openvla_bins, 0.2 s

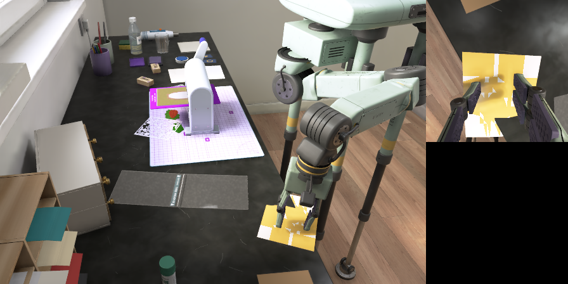R 181 171 772, -10 81 57, -96 -23 16, 48. Camera 1507, 0 -83 -56

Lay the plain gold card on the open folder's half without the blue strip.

138 129 121 135 108 153 69
